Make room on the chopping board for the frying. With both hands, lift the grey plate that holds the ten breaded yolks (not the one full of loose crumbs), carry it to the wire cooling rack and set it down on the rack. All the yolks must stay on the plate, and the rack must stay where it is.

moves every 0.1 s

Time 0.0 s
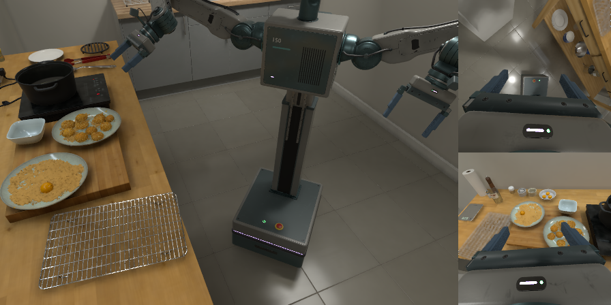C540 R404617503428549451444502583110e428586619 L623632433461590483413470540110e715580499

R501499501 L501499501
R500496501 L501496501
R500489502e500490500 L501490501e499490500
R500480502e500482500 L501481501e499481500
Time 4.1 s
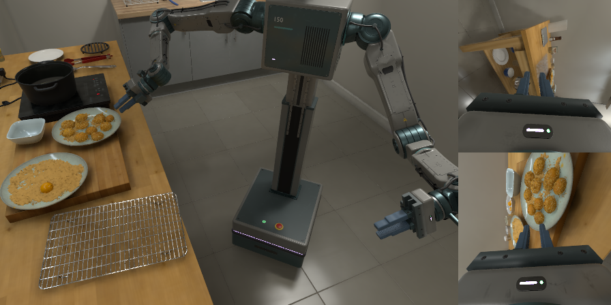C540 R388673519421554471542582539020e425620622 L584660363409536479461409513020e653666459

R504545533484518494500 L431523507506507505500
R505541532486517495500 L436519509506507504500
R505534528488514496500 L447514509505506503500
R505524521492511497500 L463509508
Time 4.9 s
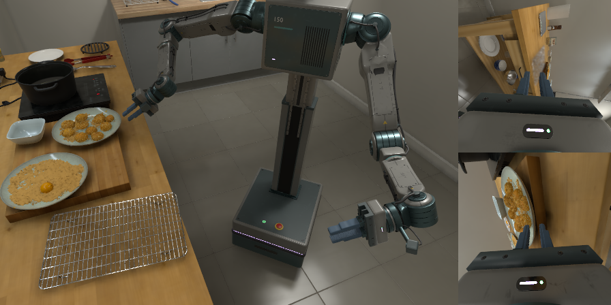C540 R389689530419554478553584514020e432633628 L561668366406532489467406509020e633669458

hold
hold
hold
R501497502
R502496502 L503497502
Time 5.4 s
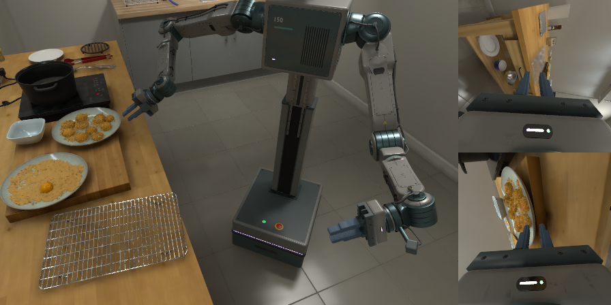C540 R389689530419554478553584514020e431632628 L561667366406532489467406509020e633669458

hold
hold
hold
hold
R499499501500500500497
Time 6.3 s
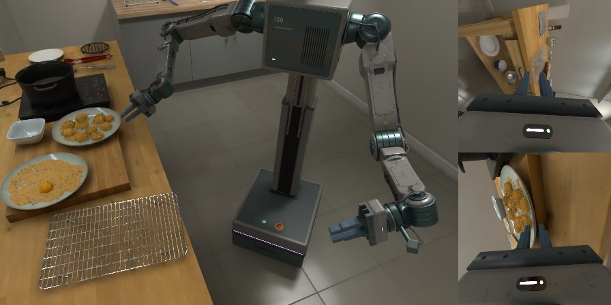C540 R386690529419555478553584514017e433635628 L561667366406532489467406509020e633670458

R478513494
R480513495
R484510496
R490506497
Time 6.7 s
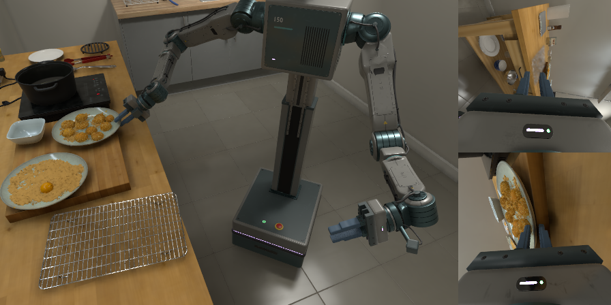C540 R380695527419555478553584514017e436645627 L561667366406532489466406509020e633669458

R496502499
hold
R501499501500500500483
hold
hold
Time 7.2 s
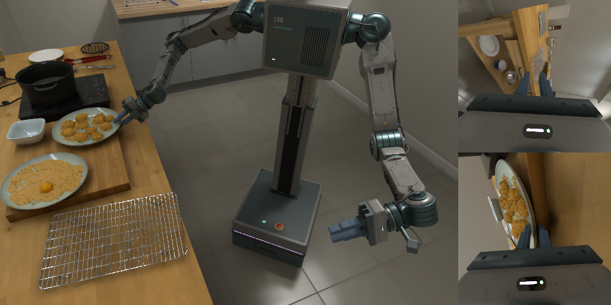C540 R379695527419555478553584514017e437647626 L561667366406532489467406509020e633670458

hold
R501498501
hold
hold
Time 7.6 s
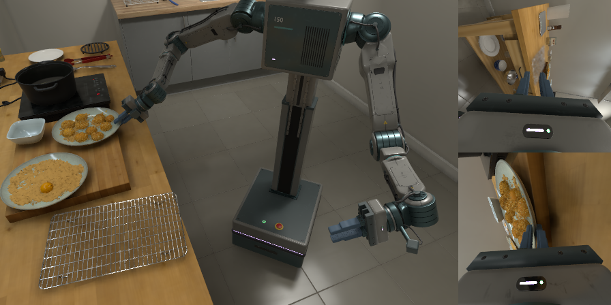C540 R379695526419555478553584513008e437646626 L561667366406532489467406509020e633669458

hold
hold
hold
R502496501501500499500 L493498506500501500500
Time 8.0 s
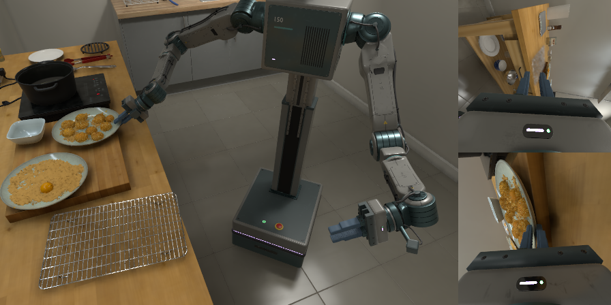C540 R379695527419555478553584513008e437646626 L561667366406532489467406509020e633670458

R502494501501499498500 L483497512501502500500
R507492498502499498500 L467495522501504501500
R513491495501498498500 L454493529502505501500
R523492488501497499500 L446492535502506501500
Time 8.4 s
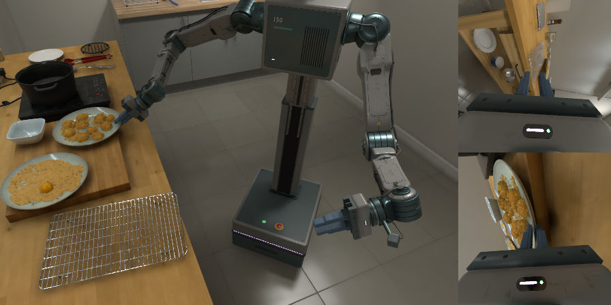C540 R380694526422558479557581514008e435644626 L550666372406532493467406510020e628672459

R533493483500496500500 L442492538502507501500
R542494477500495501500 L441492539502507501500
R549494474500495502500 L440493539502508501500
R553495472499495502500 L440493539502508501500
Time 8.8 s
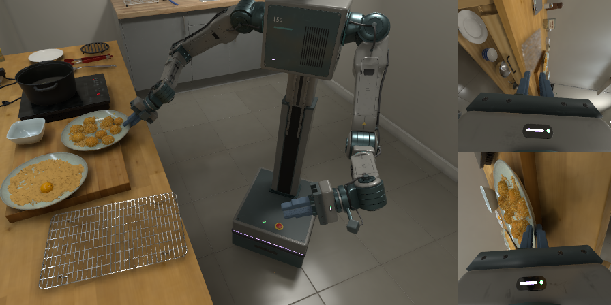C540 R393694519423559476556581517008e442657623 L531664384405532501469406510020e615675464

R554495471499495502500 L439493539503508501500
R555495470499494501500 L439494539503508501500
R554495469500494501500 L440494539503509501500
R552496467500494501500 L440495540503509501500
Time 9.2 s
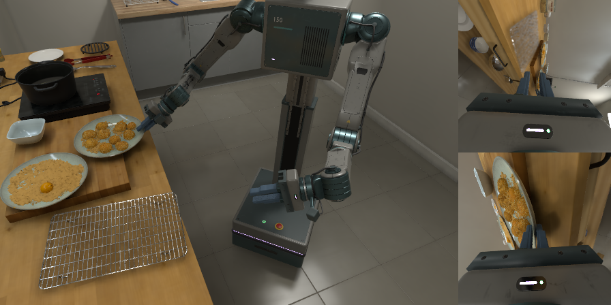C540 R409693509424559472555581519008e457677615 L511663396405531511470405510020e600675468

R550497465500495501500 L440495539503510501500
R548497462500495501500 L439497540503510501500
R544496460500494502500 L441497539503511501500
R537496465 L451499534502509500500
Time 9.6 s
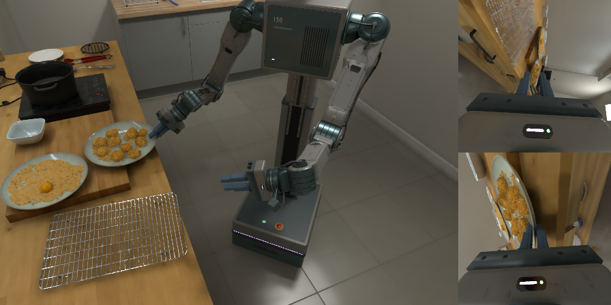C540 R423693498425559469555581521008e479694599 L492663408407529522472404509020e585672473

R528496472500495502500 L463498526502507500500
R518497483 L478499517501505500500
hold
hold
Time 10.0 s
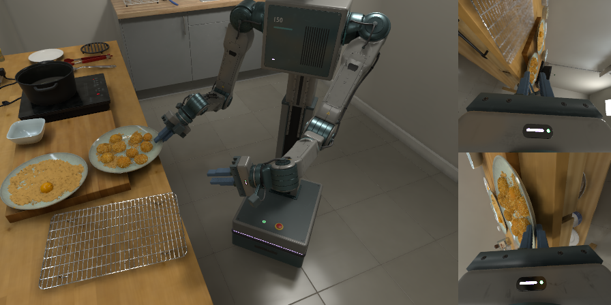C540 R428693492426558466554581523008e490699590 L484663413408529528473404510020e578669475

hold
hold
hold
hold
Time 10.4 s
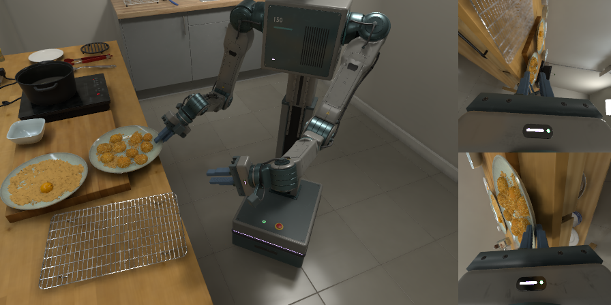C540 R428693492426558467554581523008e490699589 L484663413408529528473404510020e578669475

hold
L503497500
hold
hold
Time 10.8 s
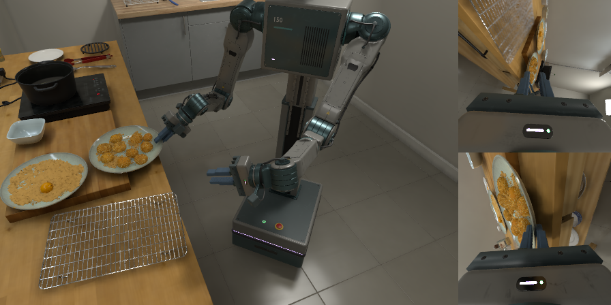C540 R428693492426558466554581523008e490699589 L484662413408529528473404510020e578669474

hold
hold
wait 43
R505497497500497502500 L498497503501501500500
R508497493500495502500 L493495506501503501500
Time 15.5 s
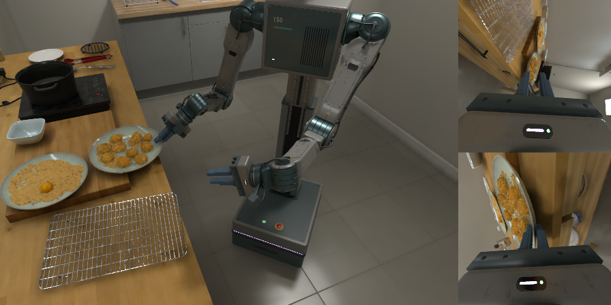C540 R428693492426558466554581523008e490699589 L484662413408529528473404510020e578668474

R513496486500491502500 L487493509501505501500
R517496482500488501500 L483491511501506501500
R519496477500484501500 L480491513502507500500
R521497475500481501500 L479490513502508500500
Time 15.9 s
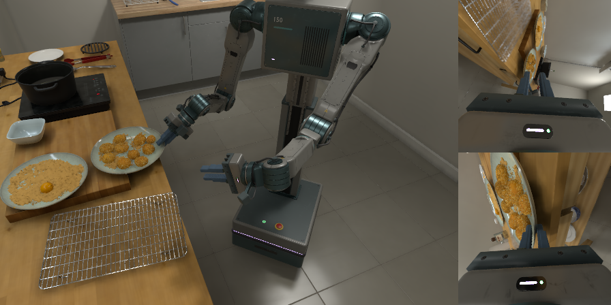C540 R432693487430558459551581528011e494700587 L478661416410528534474404510020e574665473

R519496475500479502500 L478490514502508500500
R518496476499478502500 L478490514502508501500
R516496478499479501500 L479490514502508501500
R515497479498479500500 L479489513502508501500
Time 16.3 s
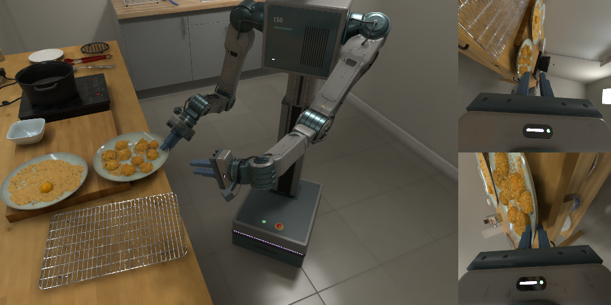C540 R437693479440558445544582538012e493700588 L471658420413527542475404510020e569658471

R513497480499480500500 L479489513502508501500
R512497480499481500500 L480489513502508500500
R509497483499484500500 L484491511501507500500
R507497487499488500500 L488492509501505500500
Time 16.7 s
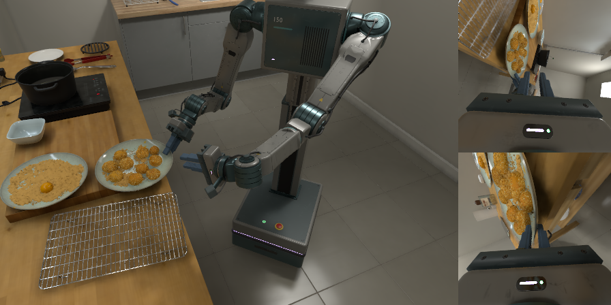C540 R440693472453558433537582545012e488699589 L464655424417525550476403510020e565649468

R505497492 L494495506
L498496504
hold
hold
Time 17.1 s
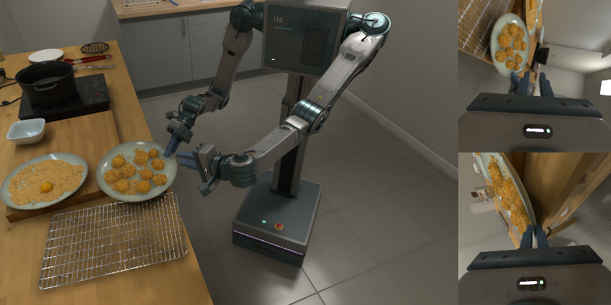C540 R441693470457558431535582546008e486698588 L462655425418525552477403510020e563646467

hold
hold
hold
hold
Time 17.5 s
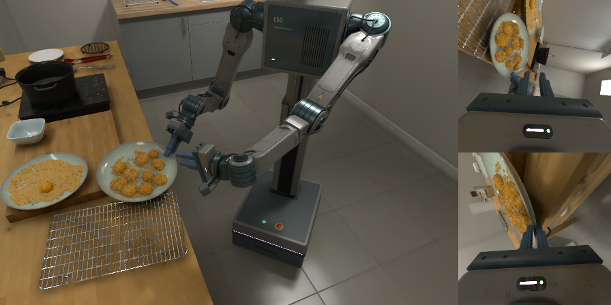C540 R441693470457558431534581547008e486698588 L462655425418525552477403510020e563646467

L502498502
hold
hold
hold
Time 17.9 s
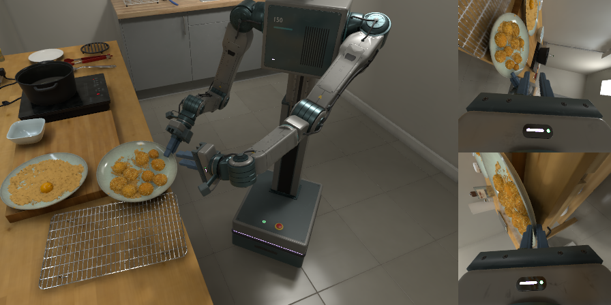C540 R441693470457558431534581547008e486698588 L462655425418525552477403510020e563647467

L502498501
hold
L502500501
R502496501e497505497 L502504501e500501497
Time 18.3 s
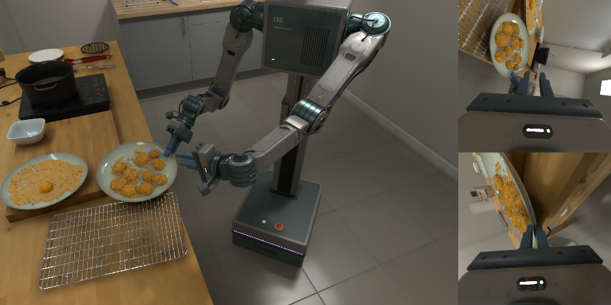C540 R441693470457558431534581547008e486698588 L462655425418525552477403510020e563646467

Re495509495 L502508501e500506497
Re492513493 L502512501e500511497
Re491516492 L502514501e500514497
Re490519491 L503518502e500517498
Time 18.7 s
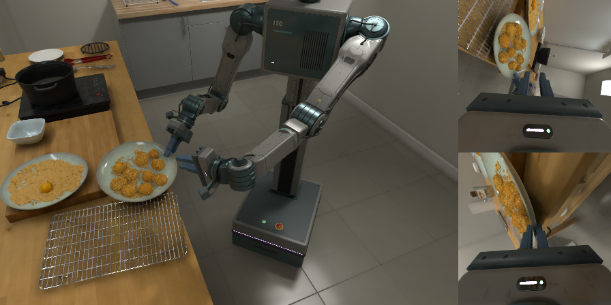C540 R441693470457558431534581547008e484702587 L461659425418525552477403510020e563650467

Re488520490 L503521502e500520498
Re487522488 L503523502e500522498
Re486523488 L502525502e500524498
Re486524487 L502526502e500525497
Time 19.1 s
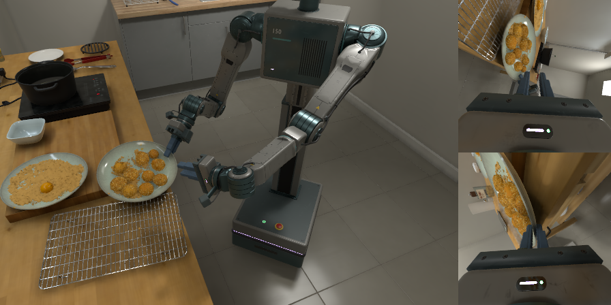C540 R441693470457558431534581547008e481708584 L462665425419525552477403510020e563658467

Re485524486 L502527502e500525497
Re485523485 L502527501e500525497
Re485523484 L502526501e500525497
Re486521484 L502524501e500524497
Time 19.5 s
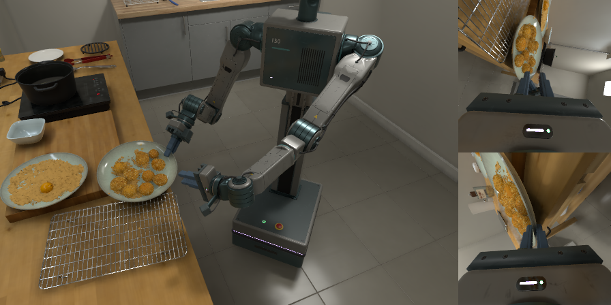C540 R441693470457558431535581547008e476716580 L461675425419525552477403510020e563667467

Re487519485 L502522501e500522498
Re489517487 L503520502e500519498
R501498500e491514488 L503517502e500516498
Re493512491 L502514502e500512498
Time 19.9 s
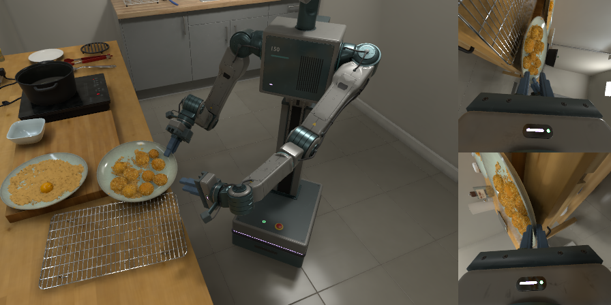C540 R441693470457558431535581547008e472721575 L462683425419525552477403510020e563674467

L502510501e500508498
L502506501e500504497
hold
hold
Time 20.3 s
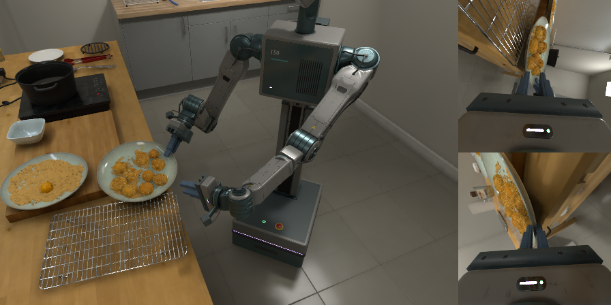C540 R441693470457558431535581547008e471723573 L462686425418525552477403510020e563677467

hold
hold
hold
hold
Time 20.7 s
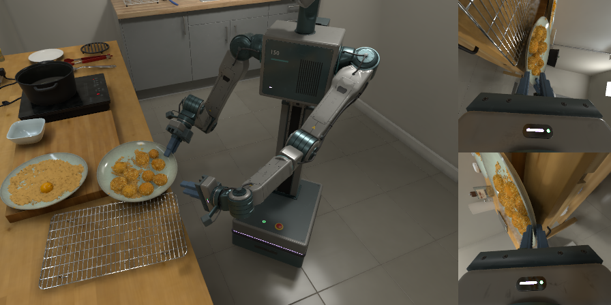C540 R441693470457558431535581547008e471723573 L462686425418525552477403510020e563677467

hold
hold
hold
hold
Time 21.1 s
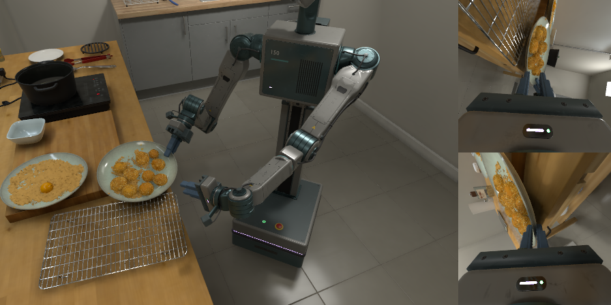C540 R441693470457558431535581547008e471723573 L462686425418525552477403510020e563677467

hold
hold
hold
hold
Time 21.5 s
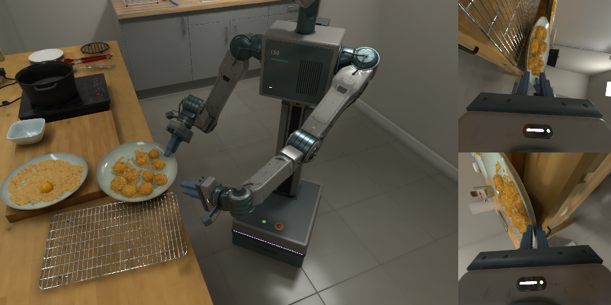C540 R441693470457558431535581547008e471723573 L462686425418525552477403510020e563677467

hold
hold
hold
hold
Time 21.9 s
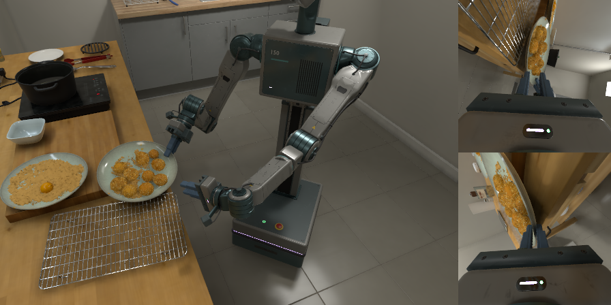C540 R441693470457558431535581547008e471723573 L462686425418525552477403510020e563677467

hold
hold
hold
hold
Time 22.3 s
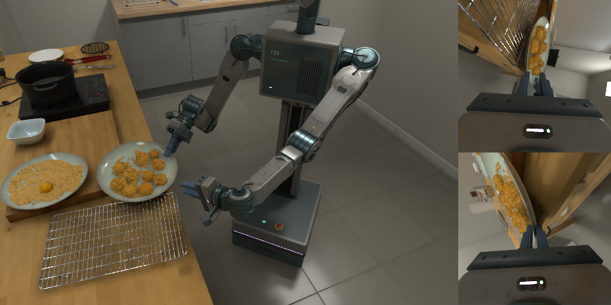C540 R441693470457558431535581547008e471723574 L462686425418525552477403510020e563677467

hold
hold
hold
hold
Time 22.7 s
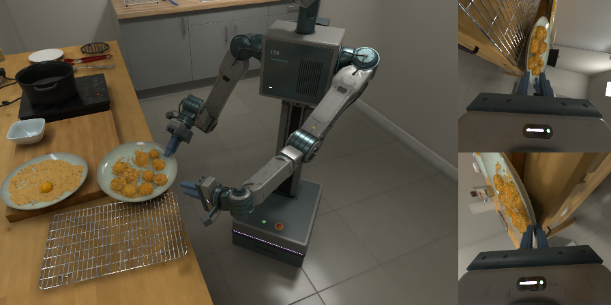C540 R441693470457558431534581547008e471723574 L462686425418525552477403510020e563677467

hold
hold
hold
hold
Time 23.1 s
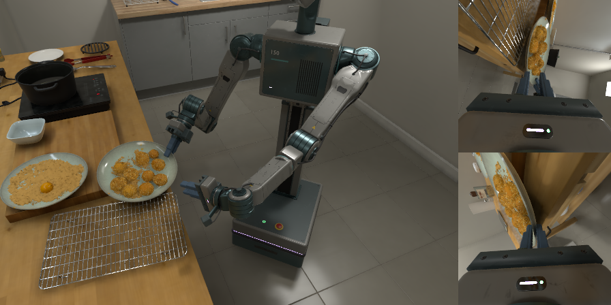C540 R441693470457558431534581547008e471723574 L462686425418525552477403510020e563677467

hold
hold
hold
hold
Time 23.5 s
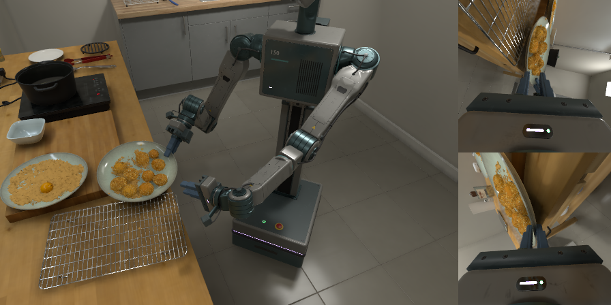C540 R441693470457558431534581547008e471723574 L462686425418525552477403510020e563677467

hold
R502497501498499502500
R504497502497497502500
R505497503497495503500
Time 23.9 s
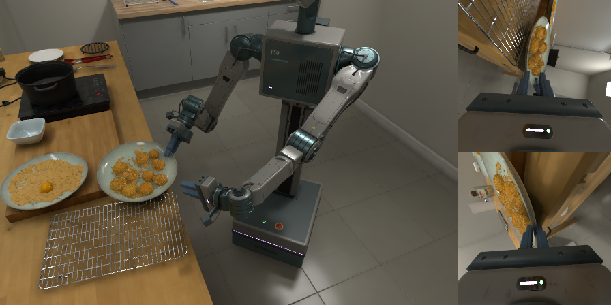C540 R441693470457557430534582546008e471723574 L462686425418525552477403510020e563677467

R508497505496493503500
R509496506496492502500
R509496506496492501500
R508496506495493498500
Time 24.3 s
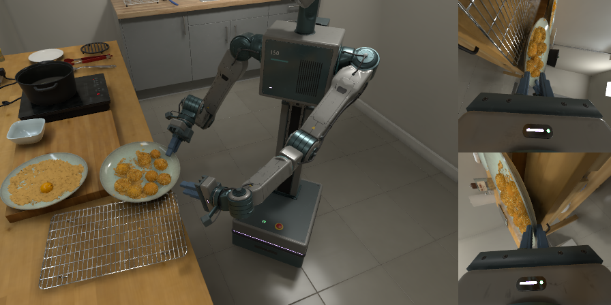C540 R443693471462555425529584547009e467722581 L462686425418525552477403510020e563678467

R507496505494494496500
R505495504493495493500
R504495504492497492500
R503496503493498492500
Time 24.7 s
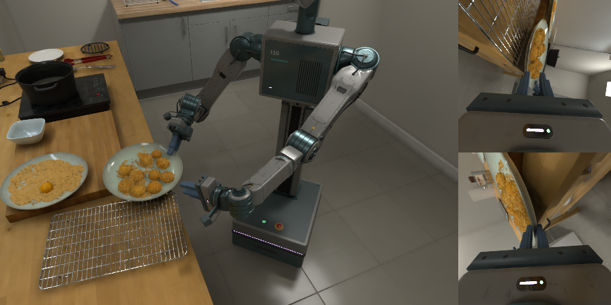C540 R444693472470552420532584543009e460717590 L462686425418525552477403510020e563678467

R502496502494499493500
hold
hold
hold
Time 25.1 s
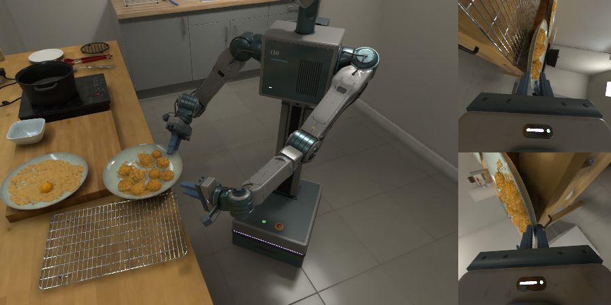C540 R444693473473551418537584540009e457714594 L462686425418525552477403510020e563678467

hold
hold
hold
hold
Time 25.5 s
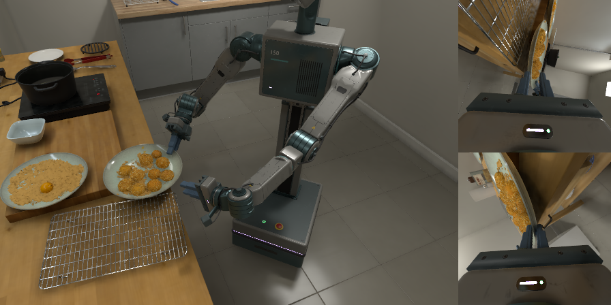C540 R444693473473551418537584540009e456714594 L462686425418525552477403510020e563678467

hold
hold
hold
hold
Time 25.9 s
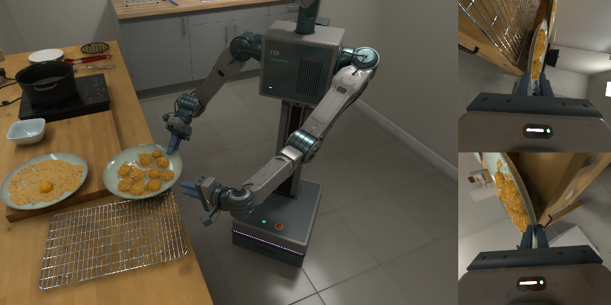C540 R444693473473551418537584540009e456714594 L462686425418525552477403510020e563678467

hold
hold
hold
hold
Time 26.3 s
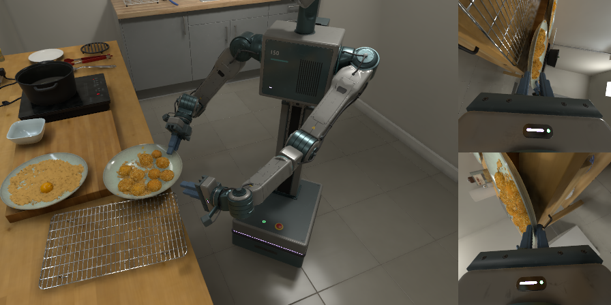C540 R444693473473551418537584540009e456714594 L462686425418525552477403510020e563678467

hold
hold
hold
hold
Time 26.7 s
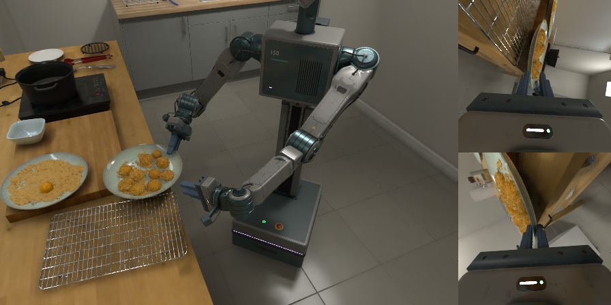C540 R444693473473551418537584540009e456714594 L462686425418525552477403510020e563678467

hold
hold
hold
hold
